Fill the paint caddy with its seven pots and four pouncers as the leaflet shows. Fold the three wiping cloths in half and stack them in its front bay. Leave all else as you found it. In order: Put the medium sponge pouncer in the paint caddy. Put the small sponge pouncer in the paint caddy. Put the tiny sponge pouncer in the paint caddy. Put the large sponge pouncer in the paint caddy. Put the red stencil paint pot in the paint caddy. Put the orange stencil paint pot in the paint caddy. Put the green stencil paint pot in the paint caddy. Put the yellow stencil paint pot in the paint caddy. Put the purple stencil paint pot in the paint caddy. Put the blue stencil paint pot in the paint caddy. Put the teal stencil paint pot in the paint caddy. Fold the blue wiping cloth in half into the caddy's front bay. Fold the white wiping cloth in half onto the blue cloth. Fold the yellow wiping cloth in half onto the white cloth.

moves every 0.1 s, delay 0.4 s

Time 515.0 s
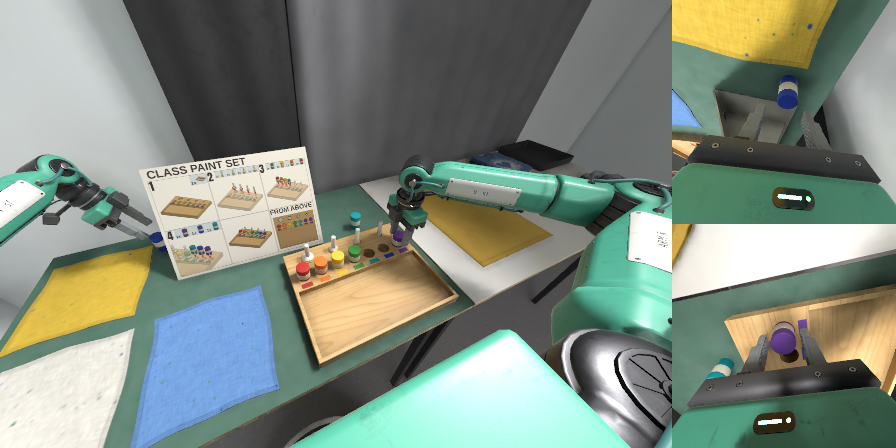C542 R548615373500600500539500408046e630558328 L363610372537591516461500592054e362561272

R497483533e481493518
R496491539e481494518
R496494540
R496496540
R497496540501500500504
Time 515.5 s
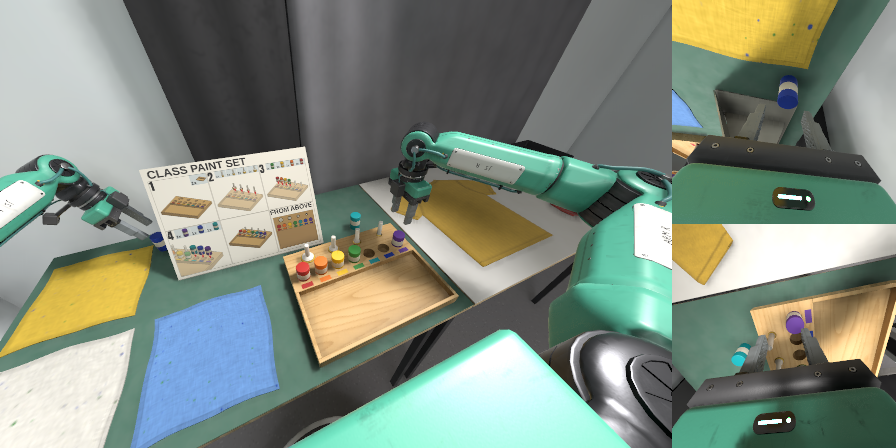C542 R547600383500600500539500408049e626554333 L363610373537591516461499592054e362561272

R497496539
R497497536
R497498527
R499498516
R500498507
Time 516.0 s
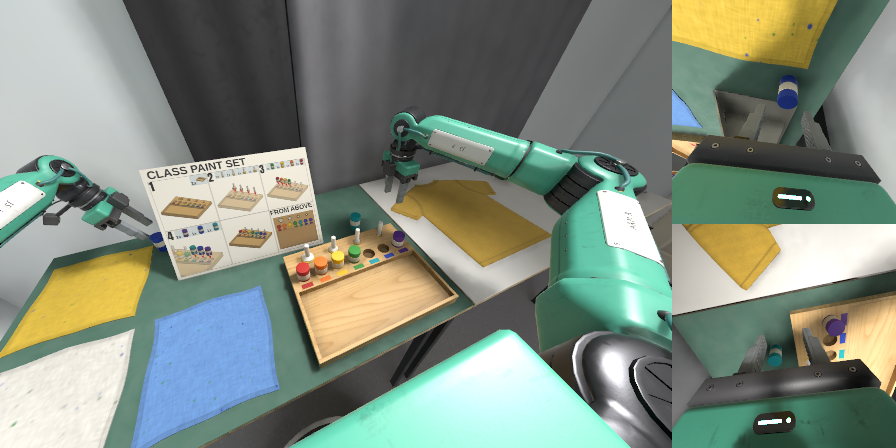C542 R546598404500600500539499408053e615553342 L363610372537591516461499592054e362561272

hold
hold
hold
hold
hold
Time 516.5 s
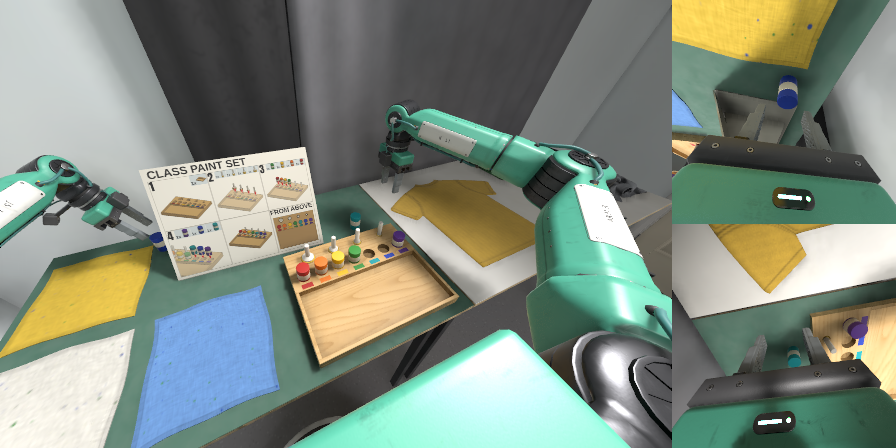C542 R545598413500600500539500408053e610553345 L363610372537591516461499592054e361561272

L501501499
L502503500
L504507502
L506511504499500500497
L506516503
L504519502500500500497
L501518500
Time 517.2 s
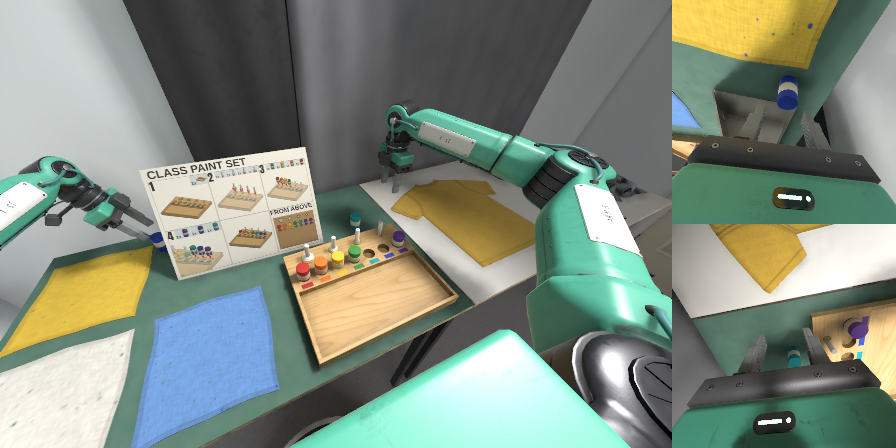C542 R545598412500600500539500408053e610553345 L363612373537591516461499592054e362562272

L500516499500500500497
L500511498
L501506498
L501502499
L500500499
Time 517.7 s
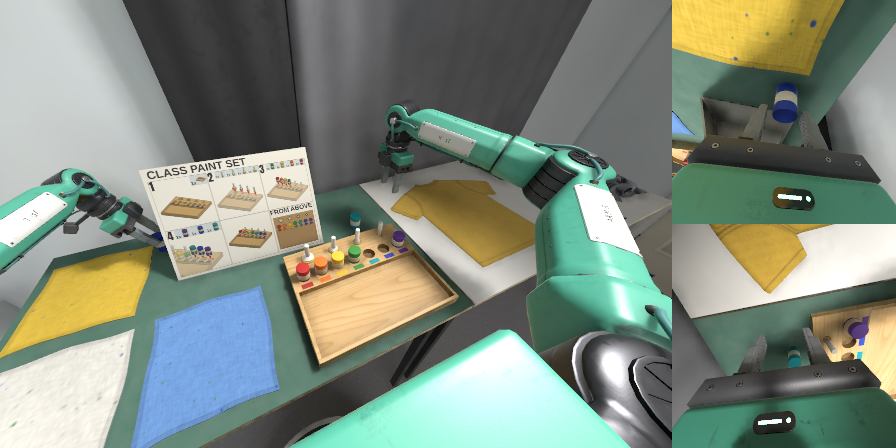C542 R545598412500600500539500408053e610553345 L365621374538591516461500592045e364566275

hold
hold
L500499498501500500497
L500499498501500500496
hold
L501499499500500500497
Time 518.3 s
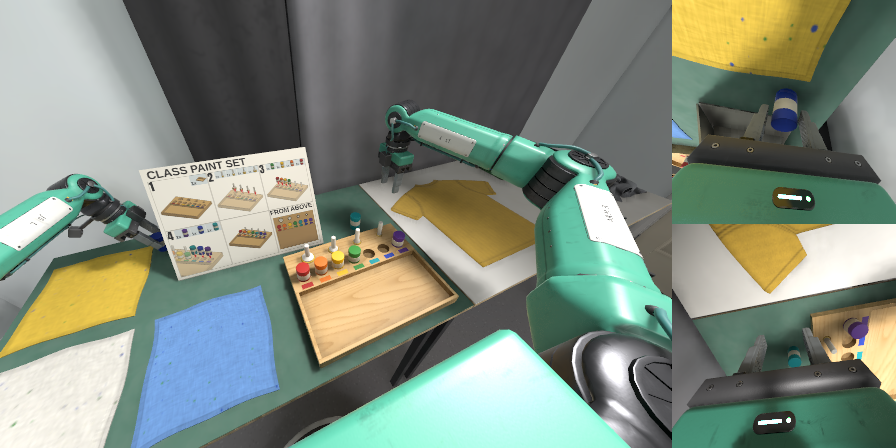C542 R545598412500600500539500408053e610553345 L365623374538591515461501592045e364567275

hold
L500499499500500500497
hold
L500499498500500500497
hold
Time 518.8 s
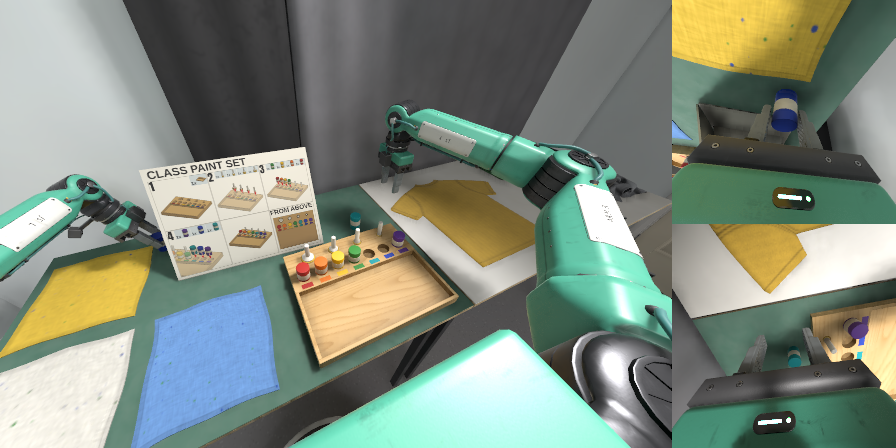C542 R545598412500600500539500408053e610553345 L365623374537591516461500592038e364567274

hold
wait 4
L499494498
L498488496
L495477494
L492468491
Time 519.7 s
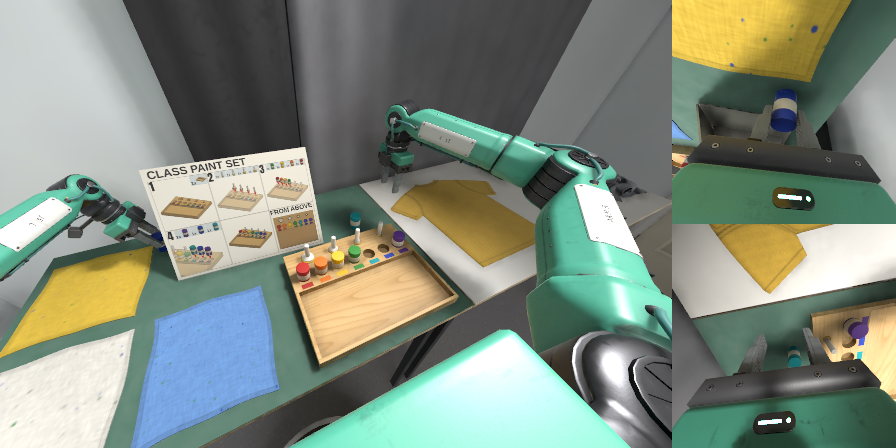C542 R545598412500600500539500408053e610553345 L365623374537591516461500592034e364567274

L491458486
L493456480
L499462470500501500500
L507471459
L513484453
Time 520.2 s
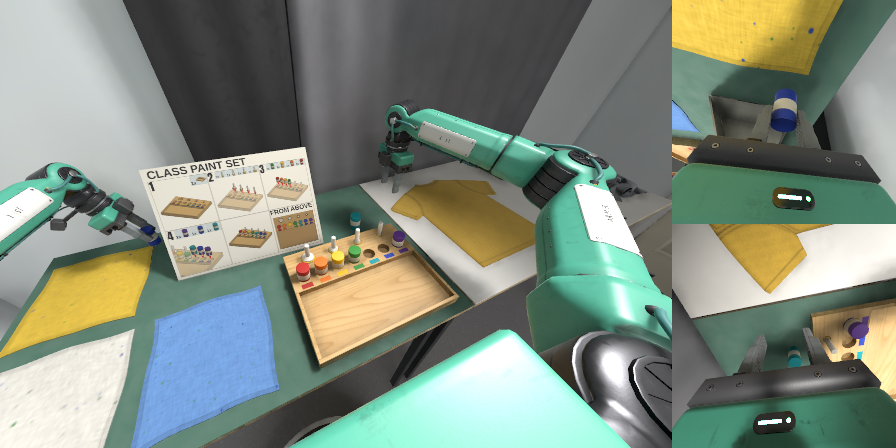C542 R545598412500600500539500408053e610553345 L362610371537591516461500592034e361561271

L517491450500501499500
L519496450
L520497449
L520497450500502500500
L521497451
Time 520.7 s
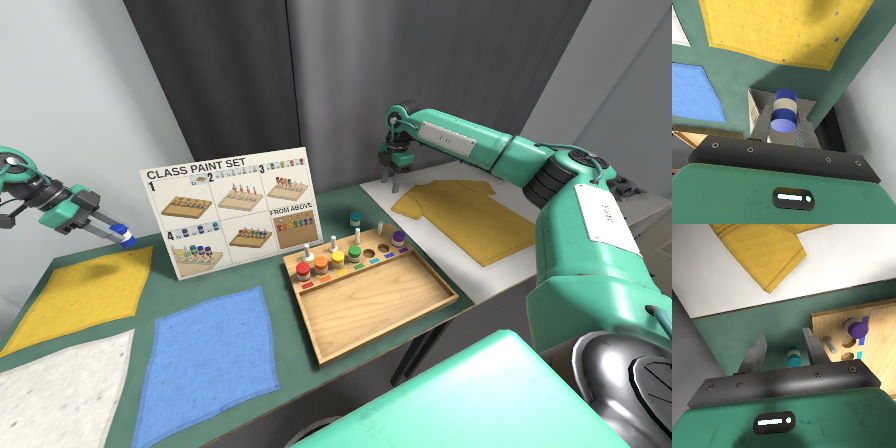C542 R545598413500600500539500408053e610553345 L366598351537591516462500592034e349557250

L527497455
L534497462499501499500
L543498476499503499500e498497492
L550498490
L554498501500503499500
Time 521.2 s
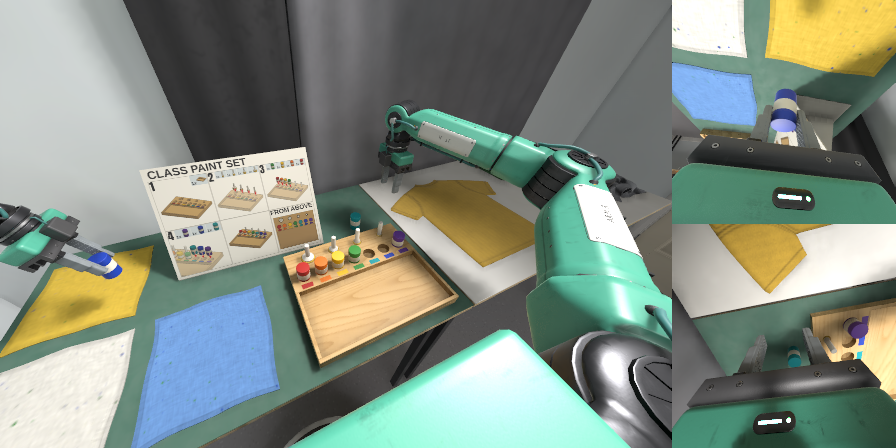C542 R545598413500600500539500408053e610553345 L377596326537592515464499593034e343558227

L553499506500503499500
L552499508500503500500
L553499508500503500500
L553498507500503499500
L553498507500503499500e512496537
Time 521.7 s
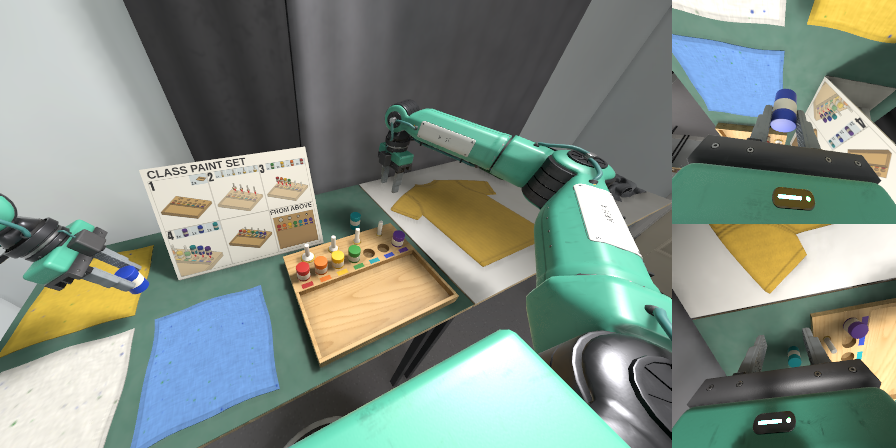C542 R545598413500600500539500408053e609553345 L402595322538591513468500595034e343557231

L552498507
L552498507501503500500
L551499507
L551499508500503499500
L551499508500503499500
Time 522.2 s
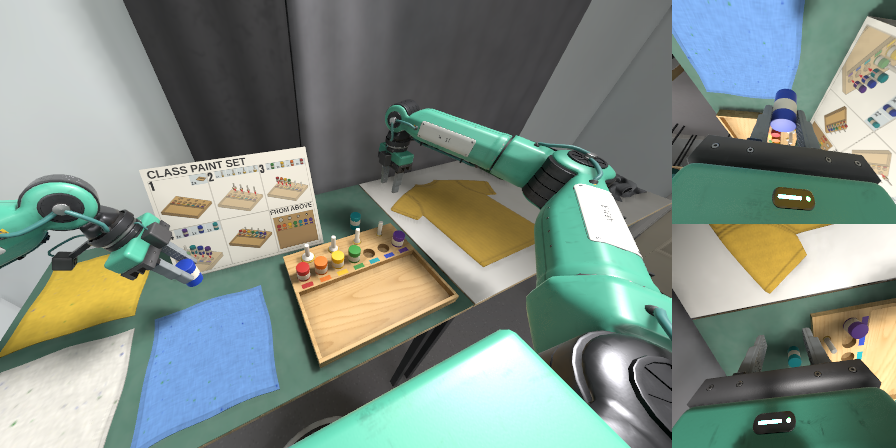C542 R545598413500600500539500408053e609553345 L429595326539591511472500596034e349555250

L551498509
L550498512500502500500
L550498515
L548499517501502500500e536496538
L548499519e538496536
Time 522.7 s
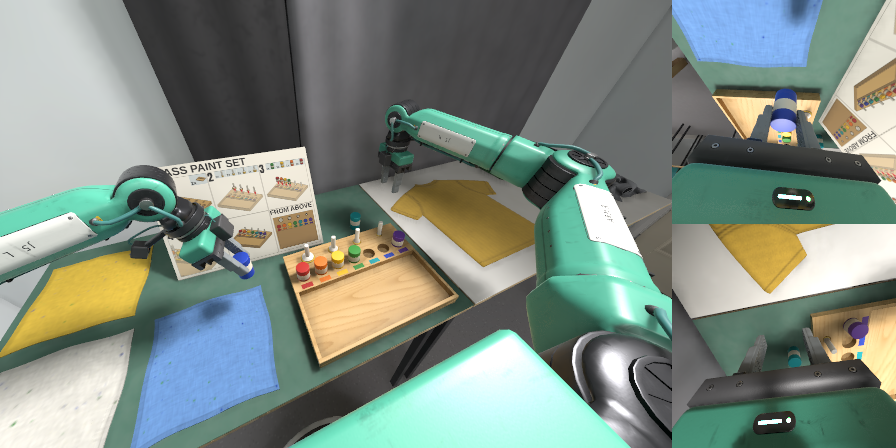C542 R545598413500600500539500408053e609553345 L456595331540591509477500597034e361554271

L547499521500501499500e539497533
Re498500501 L546500521500501499500
L546500521
L547498521501501500500
L547500520
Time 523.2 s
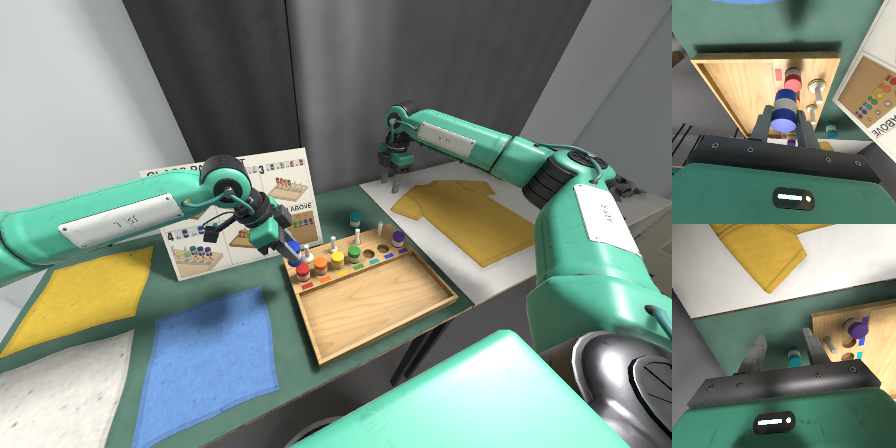C542 R545598413500600500539500408053e609553345 L482595341540592508480500598034e380552291

L546499521500502500500
L547499521
L547499521501501499500
L547500521501501499500
L545504521
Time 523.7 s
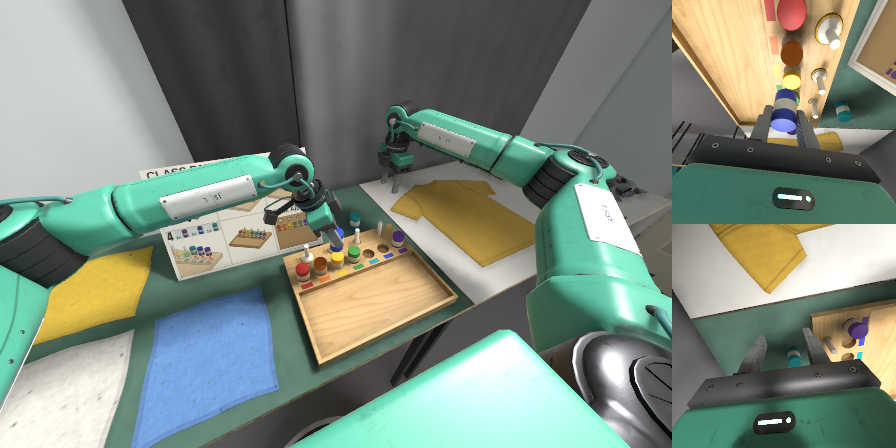C542 R545598412500600500539500408053e609552345 L506596353539592507482501598034e404551304

L540514518501501500500
L533526515501501500500
L520533509
L508533504
L500526501
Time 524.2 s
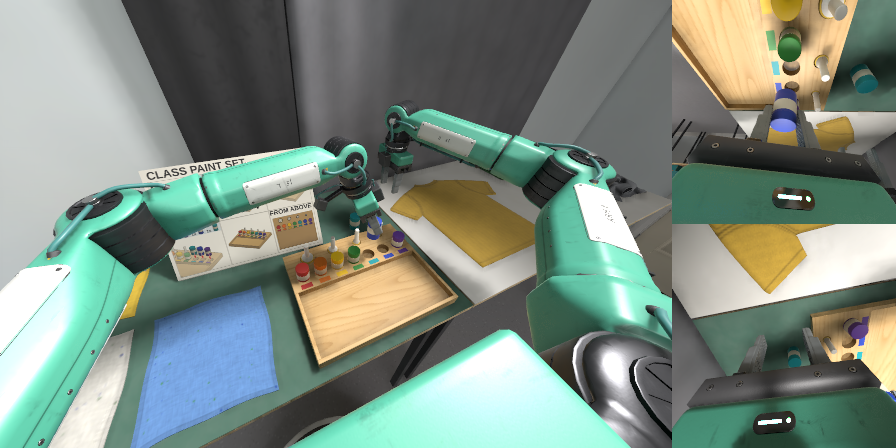C542 R544598412500600500539500408053e609552345 L530599364540592506484501599034e430553311

L499515499
L500507498
hold
hold
hold
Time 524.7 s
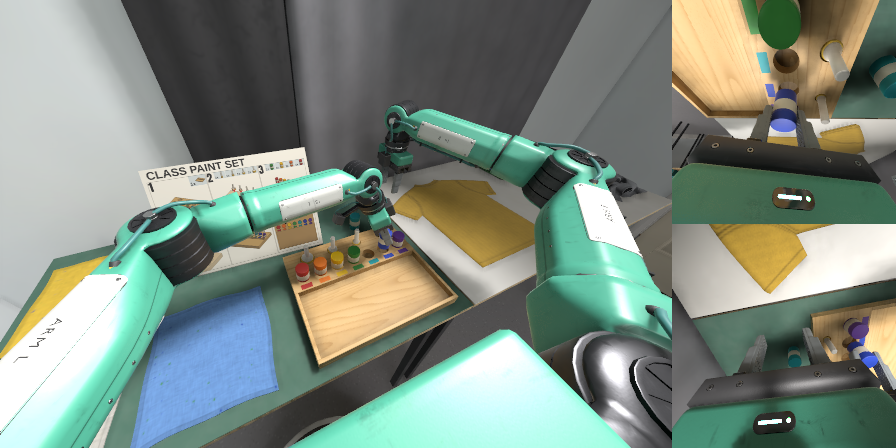C542 R544598412500600500539500408053e609552345 L536613367540591506485500599034e437561311

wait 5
L498499499
hold
hold
hold
L500500499
L500502500
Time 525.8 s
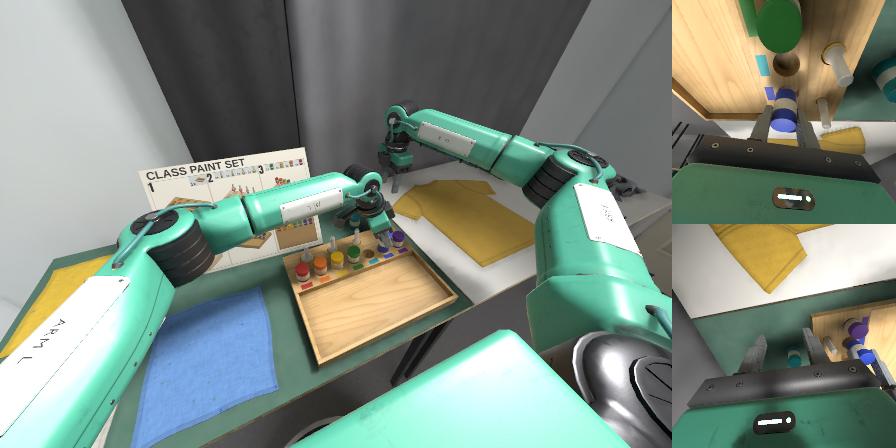C542 R544598412500600500539500408053e609552345 L535614367540591506485500599034e437561311

L500502501
L501502501
L500501500
hold
L499499499
hold
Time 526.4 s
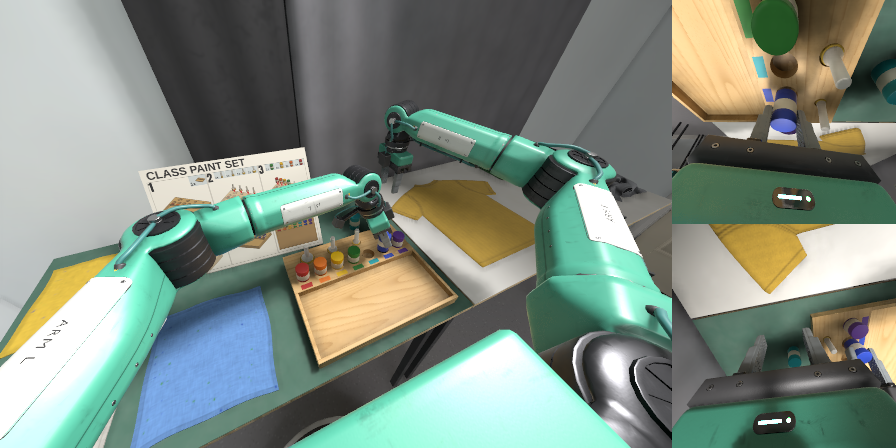C542 R544598412500600500539500408053e609552345 L536615368540591506485500599034e438562311

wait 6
L500500498
L500501498
L500503499
L499504499
L499506499
L499506499
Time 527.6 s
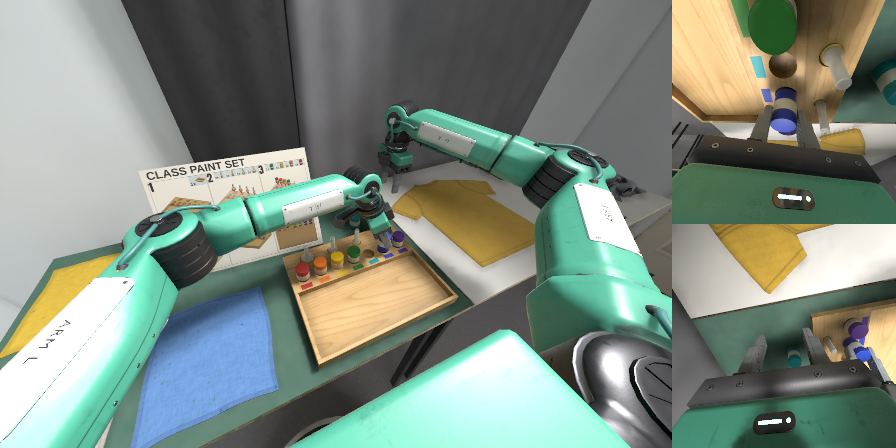C542 R544598412500600500539500408053e609552345 L536616368540591506485500599034e438562311

L499505498
L499504498
L499502499
L500501499
hold
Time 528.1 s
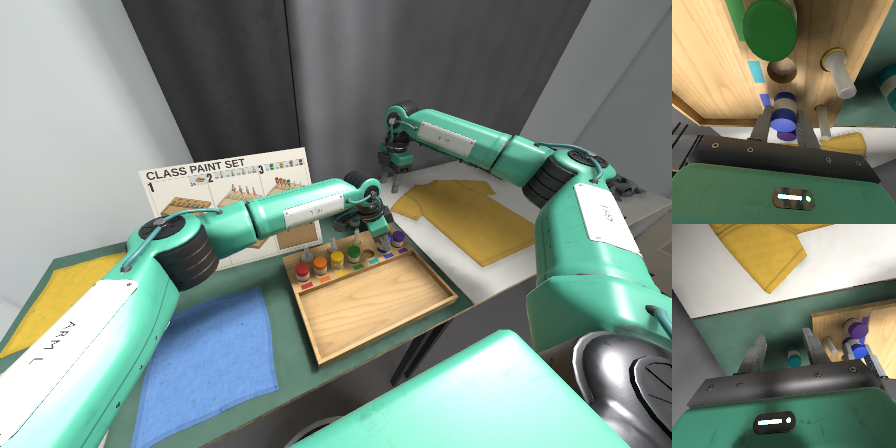C542 R544598412500600500539500408053e609552345 L536619368540591506485500599034e438564311

hold
L499499498500500500512
hold
hold
hold
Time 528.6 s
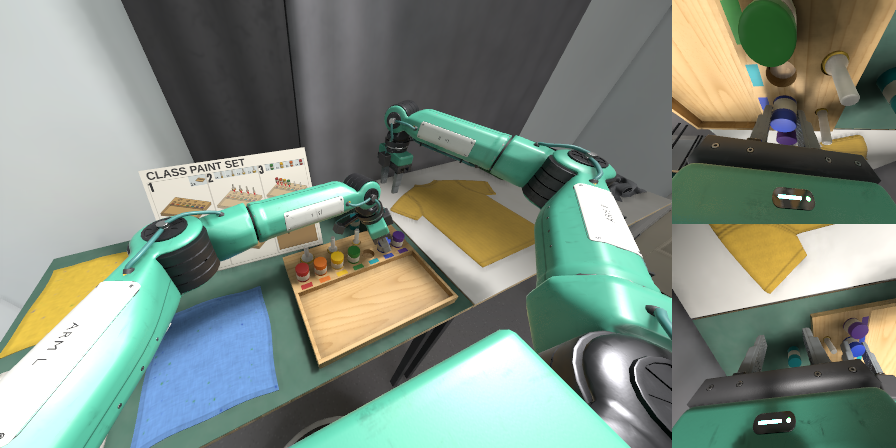C542 R544598412500600500539500408053e609552345 L536621368540591506485500599034e438564311

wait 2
L499493499
L499486498
L498474498
L496465497
L490460492
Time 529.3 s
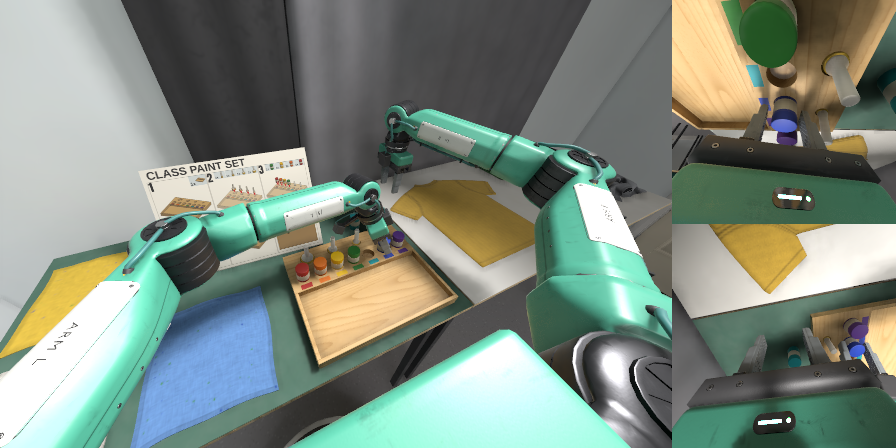C542 R544598412500600500539500408053e609552345 L536620368540591506485500599046e438564311

L485461487500501500500
L484472486501508501500
L486485487502515503500
L486492487502518504500e494500499
L485495485502518504500e494503500
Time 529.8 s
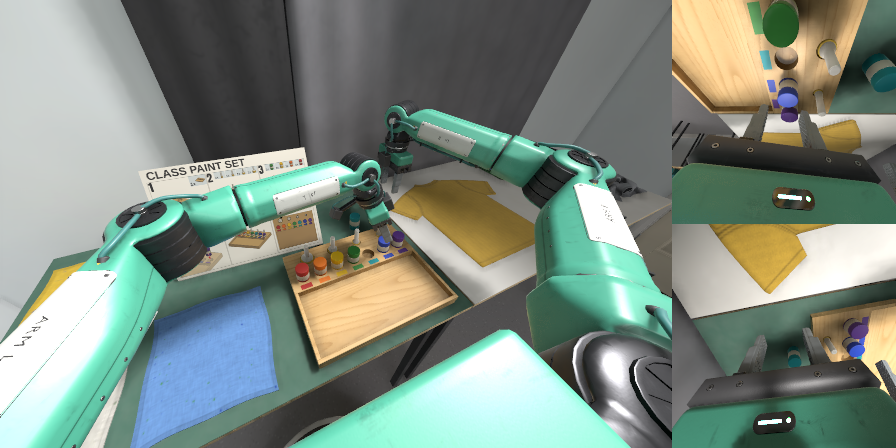C542 R544598412500600500539500408053e609552345 L532603366540591506485500599046e432555311

L481496482502519505500
L479497481502519504500
L478498480502518504500
L478497480502518504500
L477497480502518505500
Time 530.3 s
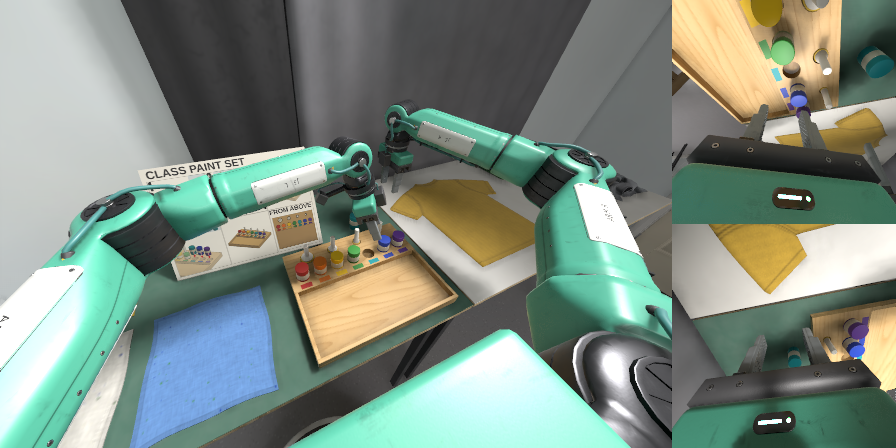C542 R544598412500600500539500408053e609552345 L524599359535594498516497599046e427553310

L477498480502519505500
L477498481502519504500
L477497480502519504500
L477497481502518504500
L478497480502518505500
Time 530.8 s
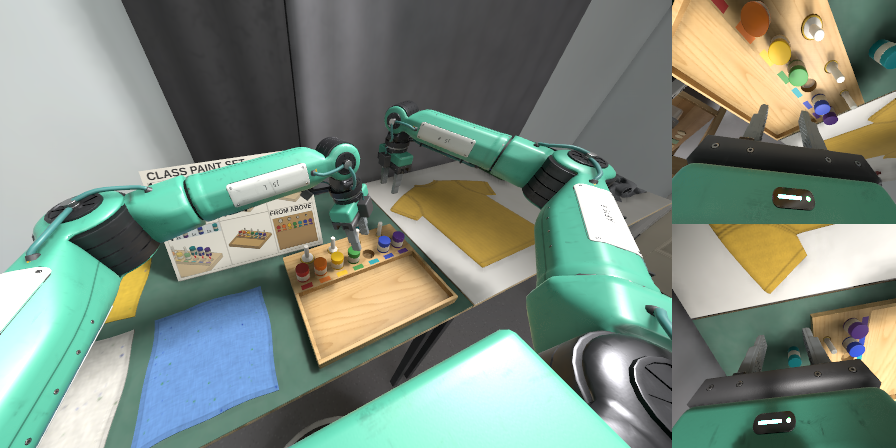C542 R544598412500600500539500408053e609552345 L513598349525596491547495588046e418552309

L477498481502518505500
L477498481502518504500
L476499482502519504500
L477499482502519504500
L479499484503518502500
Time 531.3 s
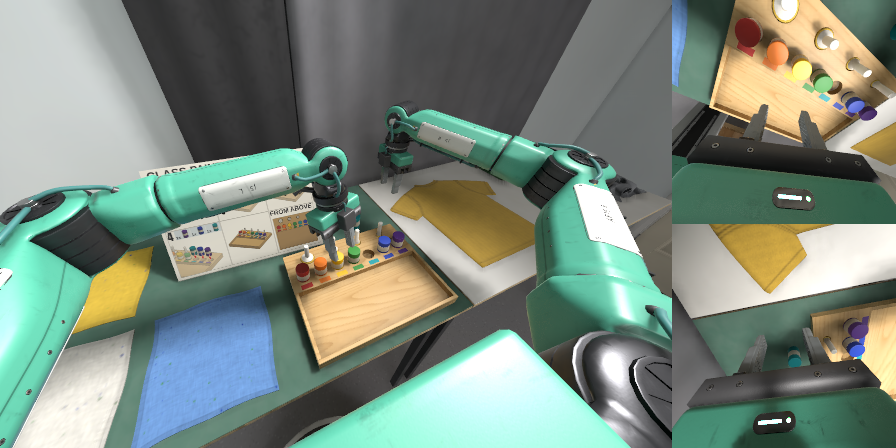C542 R545598412500600500539500408053e609552345 L501597339515598488574497567046e410549306

L481500486504518500500
L482501488504519499500
L482501488504519499500
L482501488504518499500
L482501489504518499500
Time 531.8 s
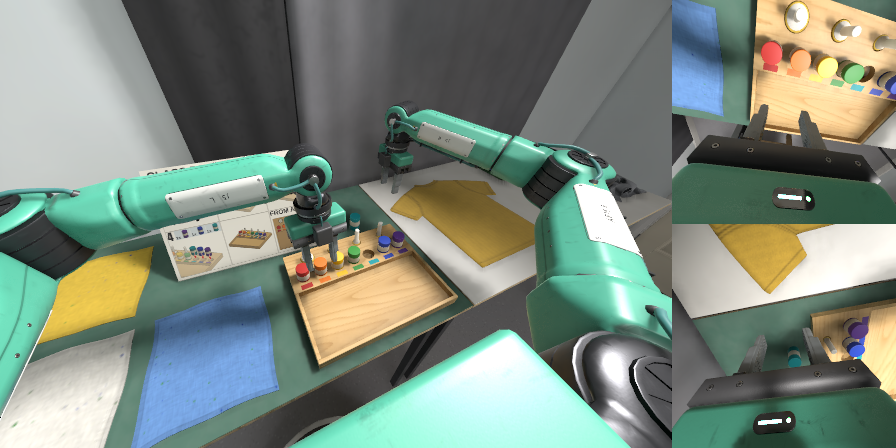C542 R545598412500600500539500408053e609552345 L490597331507599490592498538046e400548303

L482502489504519499500
L482503489504518499500
L482503488505518499500
L482502488505519499500
L482502489504519499500
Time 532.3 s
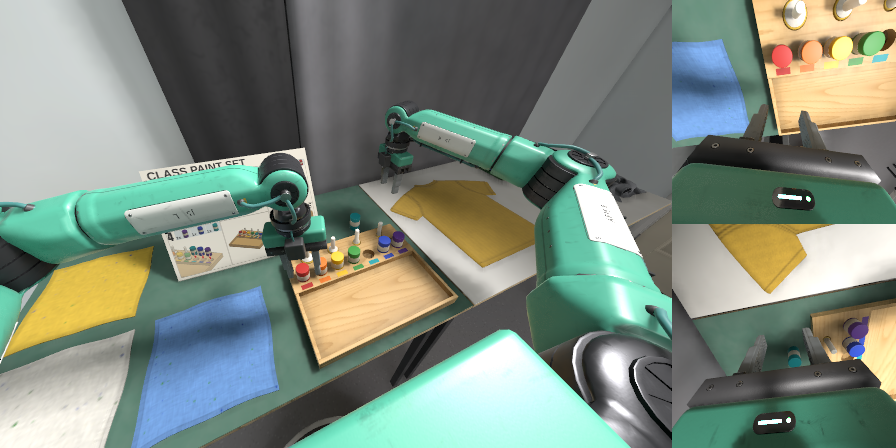C542 R545598413500600500539500408053e609552345 L481598326506600495600494504046e391550298

L482502489504518499500
L482502489504518498500
L482502488504519498500
L482502488504518499500
L483502488504518499500
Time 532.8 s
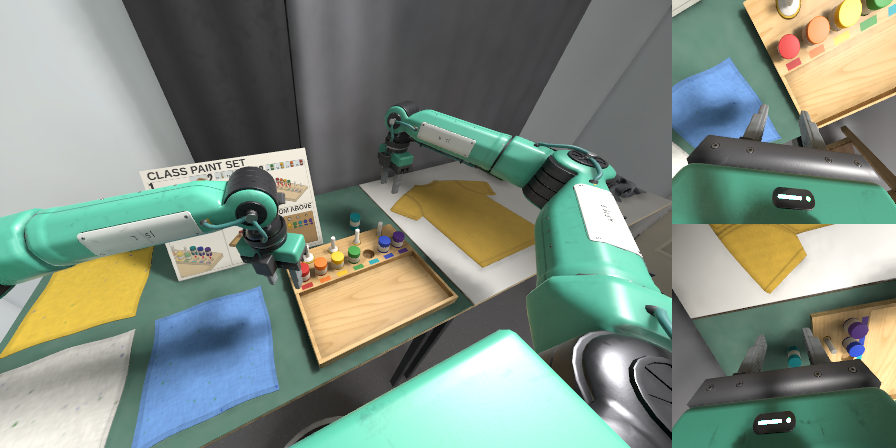C542 R545598413500600500539500408053e609553345 L472600320508600501595493471046e380552291

L483502489504519499500
L482502489505519499500
L482502488505518499500
L482502488504518499500
L482502488504518499500
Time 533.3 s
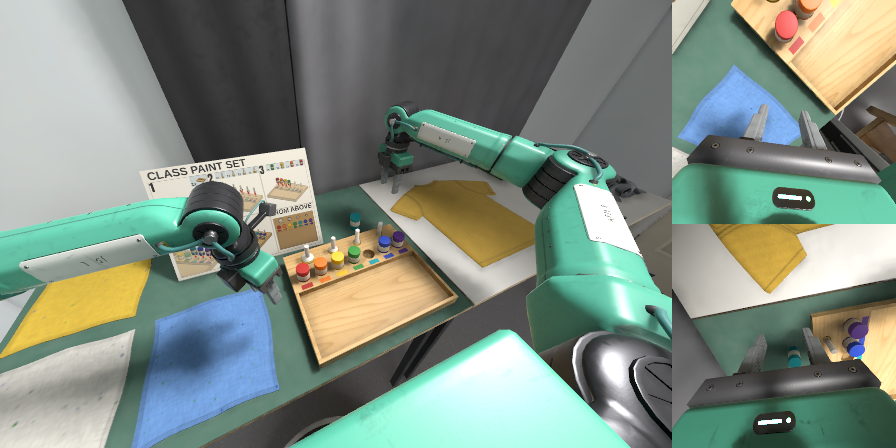C542 R545598413500600500539500408053e609553345 L463601315512599504580493440046e370556282

L483502489504518499500
L484502489504517499500
L485502490503516499500
L489501492502512499500
L493501495502507499500
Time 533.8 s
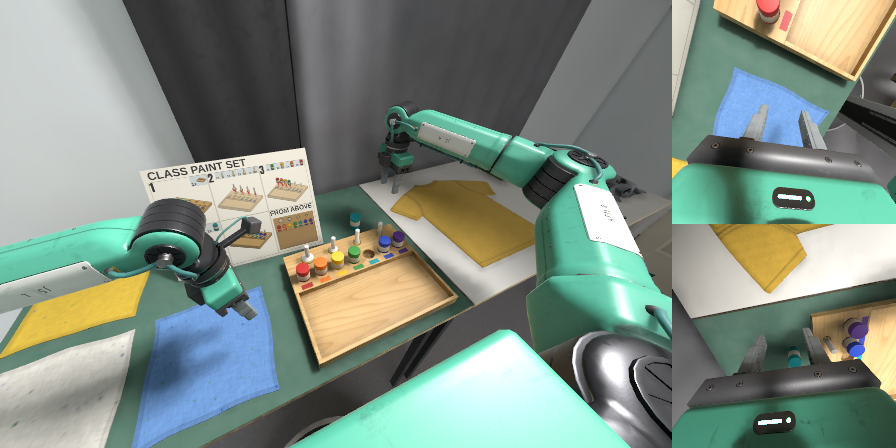C542 R545598413500600500539500408053e609553345 L454603310516598508555497417046e360559270

L497500497
hold
hold
hold
hold
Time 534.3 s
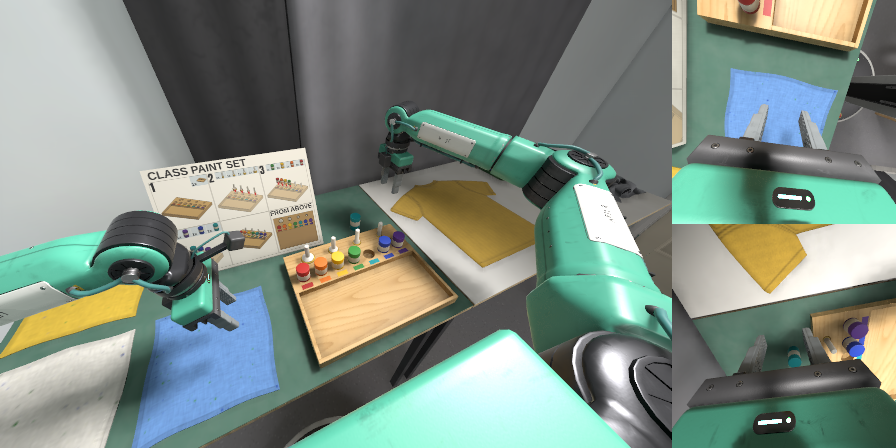C542 R545598413500600500539500408053e609553345 L449604306520598509539500408046e355561263

R495499496
R489499494
R480500489
R472501485
R467502482
R464503480
R464506480
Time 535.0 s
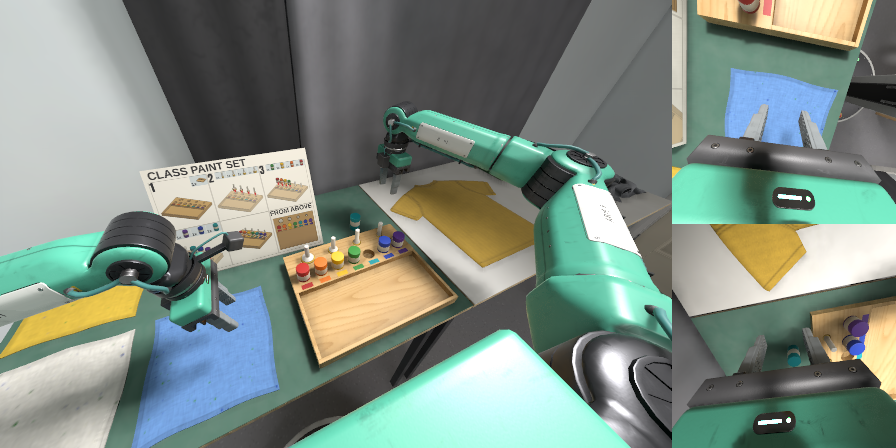C542 R542599411500600500539500408053e608553346 L449603306519598509539500408046e355561263

R465511481
R473519486
R483525490e491508504
R492522495e496507502
R496514497500499501500e497506501
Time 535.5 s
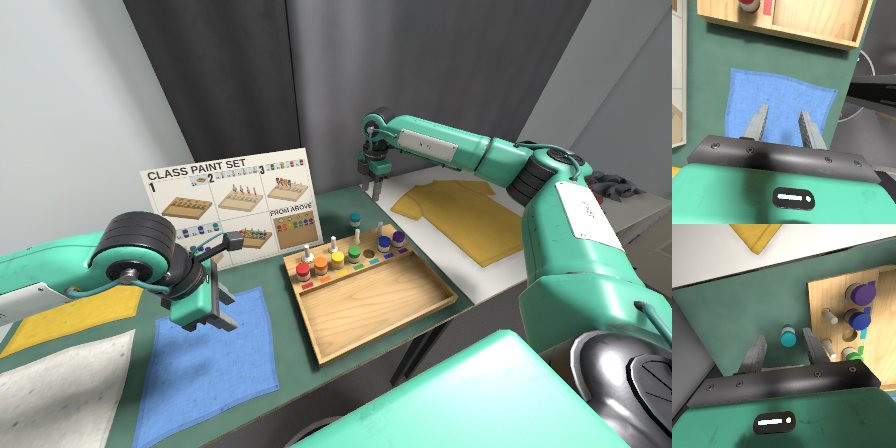C542 R524601402501600500539500408053e601554350 L449603306519598509539500408046e355561263

R499506498e497504501
Re498502501
hold
hold
hold
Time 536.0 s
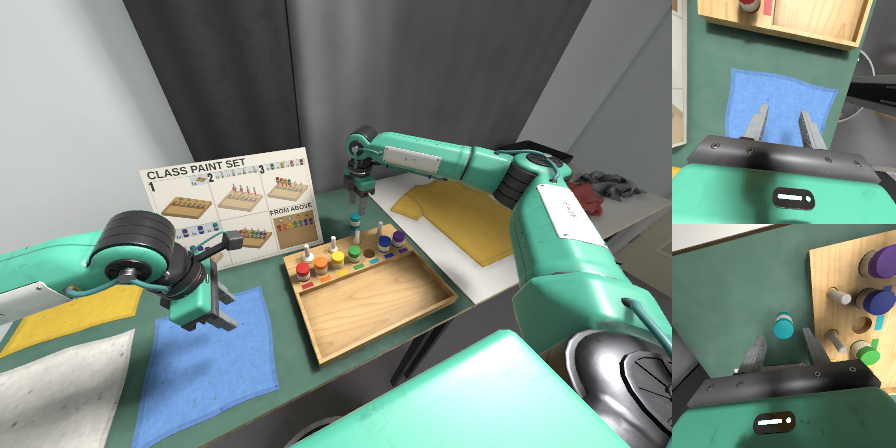C542 R518611399500600500540500408053e598557351 L449603306519598509539500408046e355561263

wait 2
R500501499
R499504499
R499508500500501500500
R499511500500501500497
R499515499
R500518499500500500497
